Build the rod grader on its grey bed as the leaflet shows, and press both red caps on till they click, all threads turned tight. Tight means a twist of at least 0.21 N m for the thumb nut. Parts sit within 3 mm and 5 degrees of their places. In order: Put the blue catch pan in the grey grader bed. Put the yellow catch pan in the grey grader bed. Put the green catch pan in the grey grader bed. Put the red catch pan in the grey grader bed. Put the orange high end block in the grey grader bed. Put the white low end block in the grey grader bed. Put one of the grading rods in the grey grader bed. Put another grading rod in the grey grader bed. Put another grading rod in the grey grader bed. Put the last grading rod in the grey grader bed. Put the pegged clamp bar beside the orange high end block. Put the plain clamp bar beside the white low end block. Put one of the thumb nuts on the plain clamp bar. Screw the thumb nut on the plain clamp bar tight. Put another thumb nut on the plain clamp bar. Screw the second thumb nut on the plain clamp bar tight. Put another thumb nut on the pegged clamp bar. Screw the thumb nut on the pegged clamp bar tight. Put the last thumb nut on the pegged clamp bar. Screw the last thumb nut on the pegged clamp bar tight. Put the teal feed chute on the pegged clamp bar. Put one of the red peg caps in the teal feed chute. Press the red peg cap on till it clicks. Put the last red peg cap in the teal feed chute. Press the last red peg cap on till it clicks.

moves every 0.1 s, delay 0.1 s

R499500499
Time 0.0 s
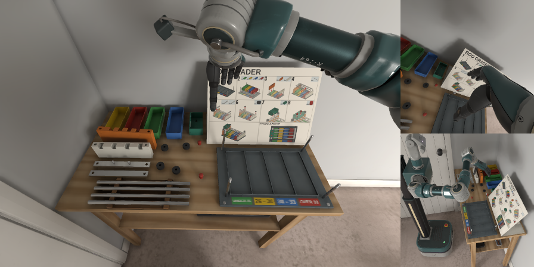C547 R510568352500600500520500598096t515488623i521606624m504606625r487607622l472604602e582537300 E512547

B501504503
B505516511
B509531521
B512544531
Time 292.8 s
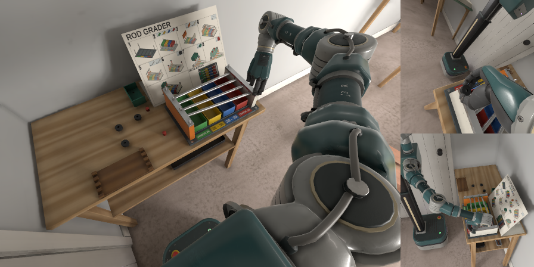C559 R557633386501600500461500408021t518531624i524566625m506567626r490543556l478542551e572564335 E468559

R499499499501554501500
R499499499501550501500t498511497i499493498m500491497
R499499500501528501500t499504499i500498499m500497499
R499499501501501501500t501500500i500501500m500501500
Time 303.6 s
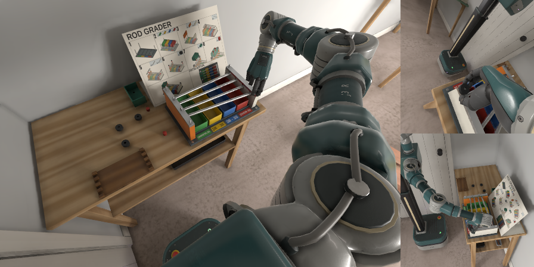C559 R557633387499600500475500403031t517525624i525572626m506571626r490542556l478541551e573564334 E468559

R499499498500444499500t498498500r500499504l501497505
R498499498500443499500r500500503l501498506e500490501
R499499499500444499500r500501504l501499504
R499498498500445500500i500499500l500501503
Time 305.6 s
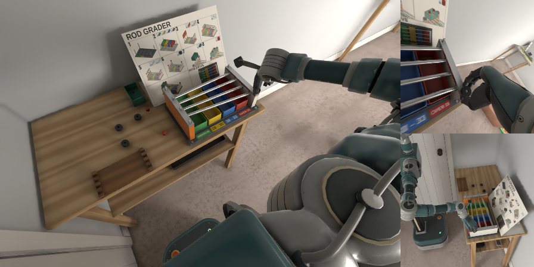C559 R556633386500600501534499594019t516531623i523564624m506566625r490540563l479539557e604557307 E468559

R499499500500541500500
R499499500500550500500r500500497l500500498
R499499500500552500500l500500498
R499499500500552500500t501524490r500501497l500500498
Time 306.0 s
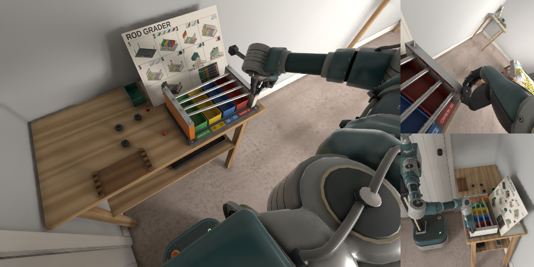C559 R556633386499600501585500552019t516531623i524564624m505566625r490540559l479540554e593557319 E468559

R499499500500552500500
R499499499499553500500e465493530
R499499499499553500500r500501499l500501499
R500499499500552500500
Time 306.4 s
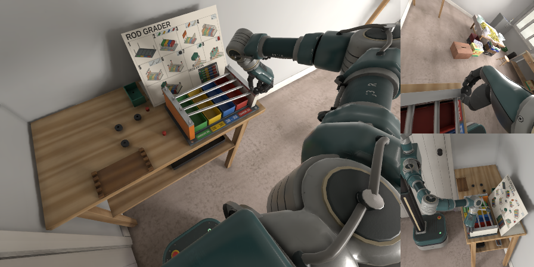C559 R556633387500600501599500487019t516532623i524564624m505567625r490541558l479540552e583557328 E468559

R499499499500552500500
R499499499500552501500r499501499l500501499
R499499499500552501500
R499499499500552501500
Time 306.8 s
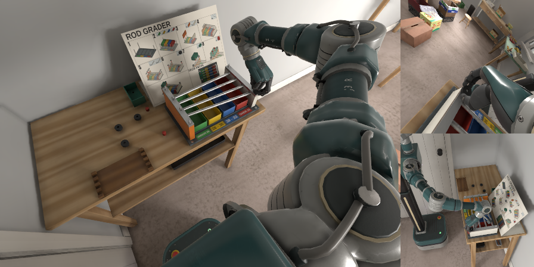C559 R557633387500600501562501422019t516532623i524564624m505567625r490542557l478541551e572559335 E468559

R498499499500551501500
R498499499500551501500
R498499499501552501500
R498499499501552500500t500522491i498489496r500501499
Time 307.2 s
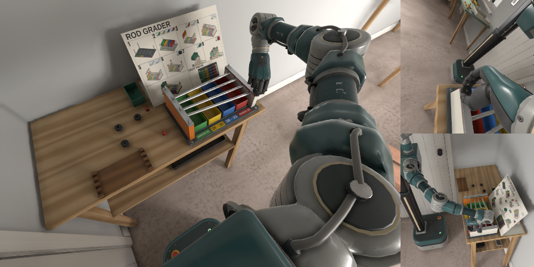C559 R557633386501600500491500400019t516532623i524565624m506567625r490542556l478541551e569563336 E468559

R498499499501547501500t500517494i498492497m500488495e521499488
Rt500506499i499497500m500496499r500501500
R498499501501500501500t500499500i500501500m500501500r500499500
R497499501501474500500m500501500
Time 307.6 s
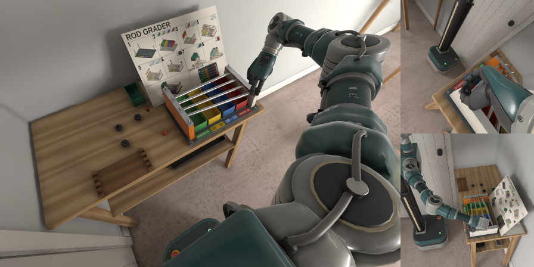C559 R557634386500600500444500417021t517531623i524566624m506568625r490543556l478542551e576563332 E468559

R497499501501455500500t499499500i500501500m500502500
R497499501501446500500t498498500i500501500m500502500
R498499500500445500500t498497500i500501500m500503500
R500499499500445499500t500498500i500499499m500502500
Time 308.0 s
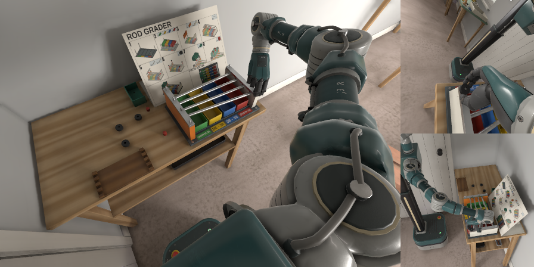C559 R557633387500600500515501401028t516529623i524572625m506571625r490542556l478541551e570562336 E468559

R500500499500445499500m500499500
R500499499501445500500i500497499e512489495
R499499498500445500500
R499498497500446499500i500499500
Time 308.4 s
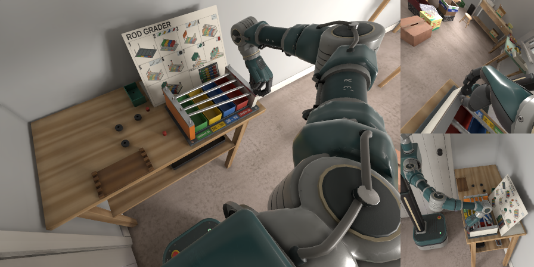C559 R556634387499600501583501444028t517527623i524570624m506571625r490542556l478541551e575558334 E468559

R499499498501446499500
R499499498501446500500i500499500
R499499497500449500500t498499501i499500501m501498500r500498510l501498509
R499499497500459500500t498504501i499495501m501500500
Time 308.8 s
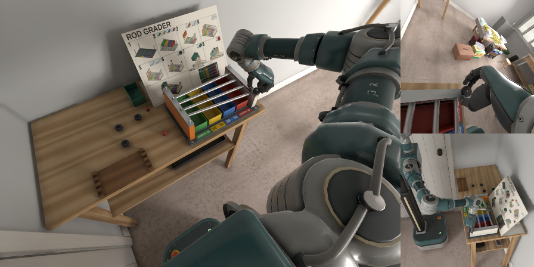C559 R556633387500600501599500511027t517527623i524569624m506570625r490542556l478541551e584556328 E468559

R499499498500472500500t499501501i500494501
R499499499501486500500t501510497i499496499m500494498r500501501l500500501
Rt502521492i499492497m499487496r500501498l500500497
R500499498500500500500t502522492i498492497m499487496r500500497
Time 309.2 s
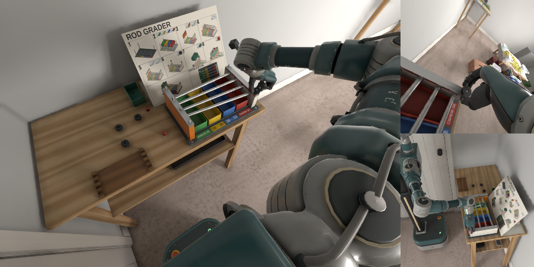C559 R556633387500600501589500545021t516531623i523565624m506568624r490540564l479539558e591556321 E468559

Rt501519494r500500497
Rr500500497l501501498
Rt501519493m500488496r500500497l501501498
Rt501521493i499491498m500487496r500500497l501501498
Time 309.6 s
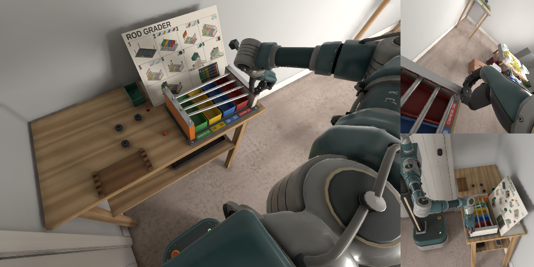C559 R556633386500600501589500545020t516531623i523564624m506567625r490540561l479540555e591556321 E468559

R500499499500512500500t502526490i499489497m500485495l500500498
R501499499500534500500t502528489i499488496m499483494r500501497l500500498e478497521
R501500499500549500500t502529488l500500498
R500500499500554500500l500501498
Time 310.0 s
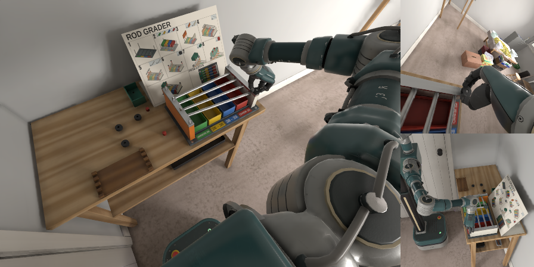C559 R556633387500600501600500504019t516531624i523563624m506567625r490541558l479540552e584556328 E468559

R500500499500554500500r500501498
R500500499499554500500
R500499498500542500500
R499500498500520501500m499483493r499502499
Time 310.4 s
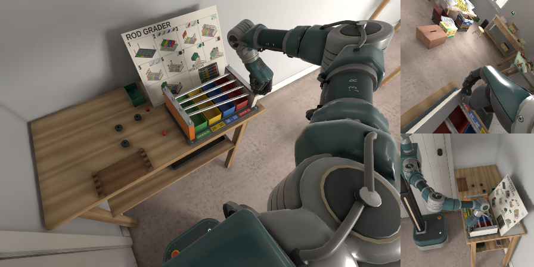C559 R557634387501600500579500439019t515532624i524563624m506567625r490542556l478541551e575558334 E468559

R498500498500505501500
hold
hold
R498500498501518500500
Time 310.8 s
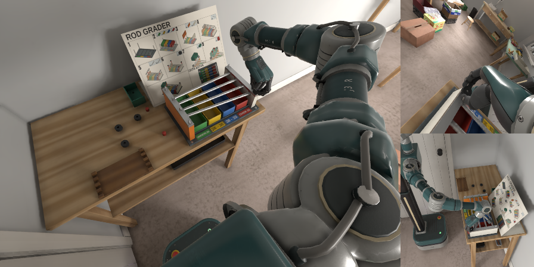C559 R557634387500600500572500431019t514532623i524563624m506568625r490543556l478541551e573559335 E468559

R499500498501535500500
R498500498500526501500
R497499498500509501500
R497499498t506528489i498490497m500481492
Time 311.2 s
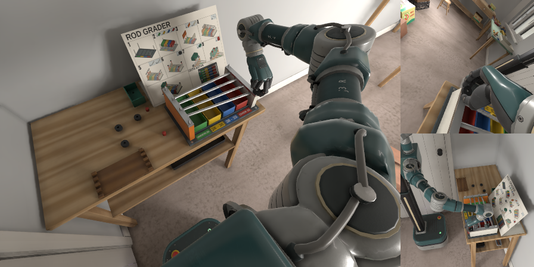C559 R557634387500600500545500411019t513532623i524562624m506568625r490543556l478541551e570561336 E468559

hold
R497500498501503501500
R497500498501519501500
R498500499500533500500
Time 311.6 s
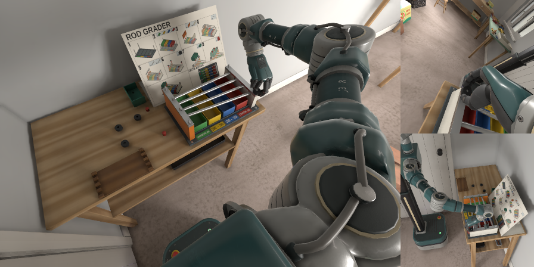C559 R557634387500600500540500408019t513532624i524563624m508568625r490543556l478541551e570561336 E468559

R497500499500525500500
R496499499501510501500t509528488m497480491
hold
hold
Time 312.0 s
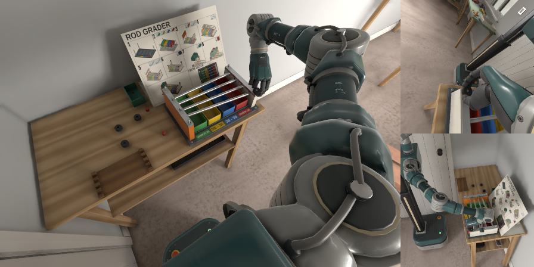C559 R557634386500600500512499401019t511532623i524562624m507569625r490543556l478541551e569563336 E468559

R496500499501509500500t511528488i498491497m498479491
R496500499501517500500
R496499499501513501500
hold
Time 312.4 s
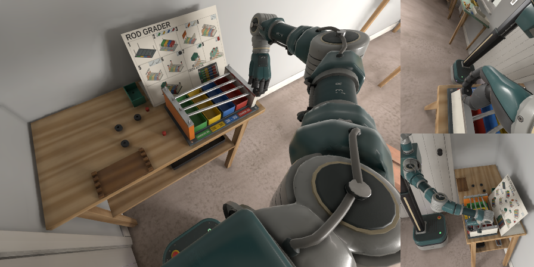C559 R558634386501600499497499400019t511532623i524562624m508569625r490543556l478541551e569563336 E468559

Rt512528488
R495499500501501501500
hold
hold
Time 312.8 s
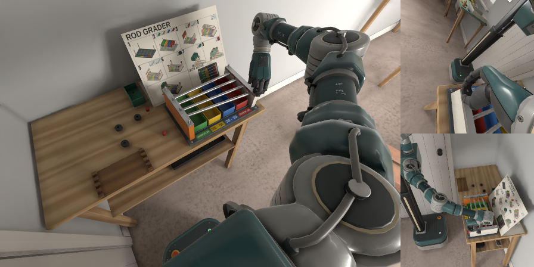C559 R558634386501600499494499400019t512532623i524562624m508569625r490543556l478541551e569564336 E468559

R495500499502510501500t513528488m497478490
R496499499502518500500
R496499500501513501500
R496499500501505501500
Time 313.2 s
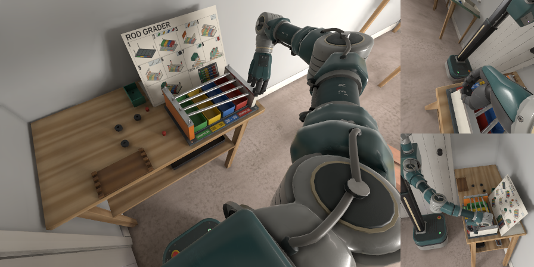C559 R558634386501600500480500402019t512532623i524562624m506569625r490543556l478541551e571564335 E468559

hold
hold
R495499500501511501500e500498500
R496499500501519500500t513529488m500479491
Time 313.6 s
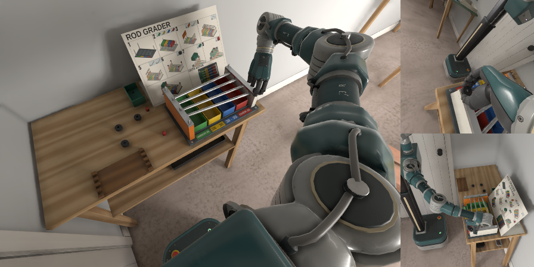C559 R558634386500600499473499404018t513532623i525563625m504568625r490543556l478541551e571563335 E468559

R497499500501514500500
Rt514528488i496489496
hold
hold
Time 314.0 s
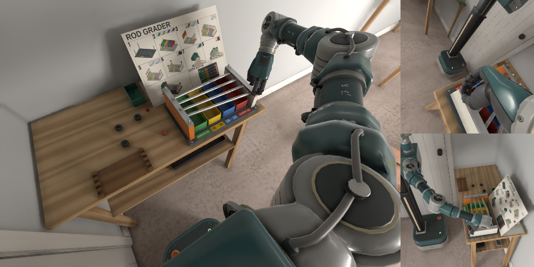C559 R558634386501600499462500408018t512532623i525563625m504568625r490543556l478541551e572563335 E468559

R496499500501511501500
R496499500501519501500
R496499500502515501500
R496499500t516528488m501480491
